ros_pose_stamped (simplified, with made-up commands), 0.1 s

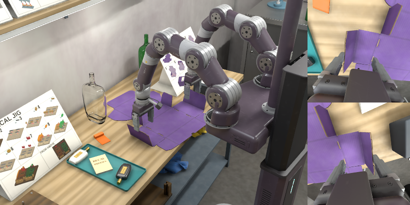R 464 -188 871, 1 1 -100, -1 -100 -1, 86. L 469 190 871, 0 -2 -100, -1 -100 2, 86. Base. Camera -522 1204 1882, 57 -63 -53, -74 -67 -1
right_pose: {position: {x: 0.4643, y: -0.1878, z: 0.8711}, orientation: {x: -1.000, y: 0.005, z: -0.003, w: 0.006}}
right_gripper: {position: 0.0857}
left_pose: {position: {x: 0.4687, y: 0.1897, z: 0.8714}, orientation: {x: 1.000, y: -0.003, z: 0.001, w: 0.008}}
left_gripper: {position: 0.0856}
base: {forward: 0.0000, left: 0.0000, turn_left: 0.000}

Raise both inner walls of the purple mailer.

right_pose: {position: {x: 0.4649, y: -0.2160, z: 0.8782}, orientation: {x: -1.000, y: 0.005, z: -0.001, w: 0.026}}
right_gripper: {position: 0.0853}
left_pose: {position: {x: 0.4691, y: 0.2180, z: 0.8795}, orientation: {x: 1.000, y: -0.002, z: -0.001, w: 0.026}}
left_gripper: {position: 0.0853}
